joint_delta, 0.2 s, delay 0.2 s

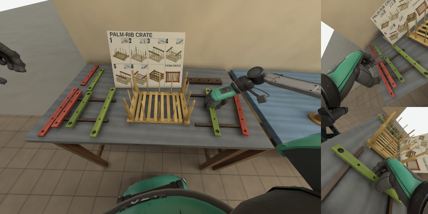R joints 67 88 -78 98 125 -61 -82, 405 -380 25, 1 -1 -100, 23 97 0, 20, tips 16 30 124, 21 66 125, 4 65 125, -13 63 122, -28 63 109. L joints 79 80 -48 110 89 -76 9, 492 333 272, 1 0 -100, -94 34 -1, 39, tips 15 -20 124, 21 -74 125, 4 -74 125, -12 -75 122, -27 -77 109. Torso joints 240. Base. Head -14 44. Camera 134 -19 465, 60 -17 -78, -23 -97 3

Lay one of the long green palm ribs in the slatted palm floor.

R518528527531496483556485t502524491i500484495m500493497r500497499l500501500 L500501500501501501500501t500500500i500500500m500500500r500500500l500500500 B500500500
